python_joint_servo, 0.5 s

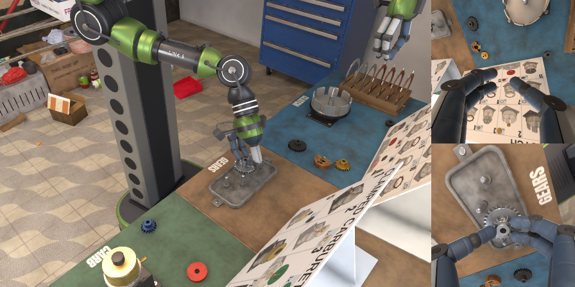R joints -13 -13 95 -33 -57 -122, 422 -195 55, 0 0 -100, -84 54 0, 18, tips 0 -17 129, 12 18 131, -12 18 131. L joints -7 24 86 -21 -94 -112, 636 156 263, 1 -29 -96, 45 86 -26, 18, tips 0 18 145, 12 -17 146, -12 -17 146. Torso joints 814. Base. Camera 686 -754 656, -40 64 -66, 85 53 -1
right.servo_j([-0.225, -0.225, 1.661, -0.583, -0.987, -2.131])
right.gripper.move(0.018)
right.move_thumb(0.000, -0.017, 0.129)
right.move_index(0.012, 0.018, 0.131)
right.move_middle(-0.012, 0.018, 0.131)
left.servo_j([-0.115, 0.424, 1.509, -0.367, -1.646, -1.951])
left.gripper.move(0.018)
left.move_thumb(0.000, 0.018, 0.145)
left.move_index(0.012, -0.017, 0.146)
left.move_middle(-0.012, -0.017, 0.146)
torso.move(0.814)
base.move(0.000, 0.000, 0.000)

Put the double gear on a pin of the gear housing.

right.servo_j([-0.227, -0.212, 1.589, -0.608, -0.939, -2.089])
right.gripper.move(0.003)
right.move_thumb(0.000, 0.000, 0.117)
right.move_index(0.012, 0.003, 0.123)
right.move_middle(-0.012, 0.003, 0.123)
left.move_index(0.012, -0.017, 0.147)
left.move_middle(-0.012, -0.017, 0.147)
